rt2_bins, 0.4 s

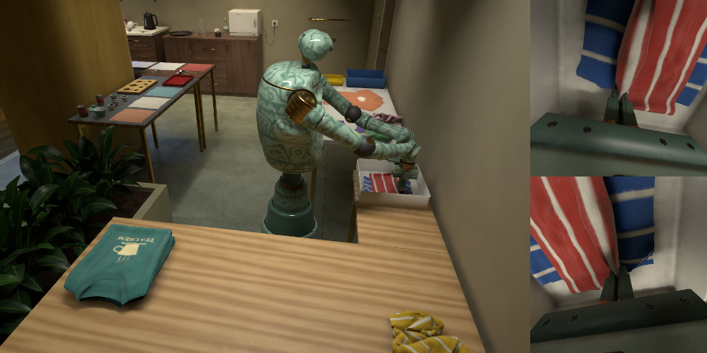R 534 -66 848, -3 -6 -100, 100 1 -3, 4. L 531 88 847, -3 -5 -100, -100 0 3, 4. Base. Camera 132 -1625 1801, -14 85 -51, 99 16 0

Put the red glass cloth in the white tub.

0 131 128 129 129 123 128 225 131 128 127 129 124 128 221 128 128 128
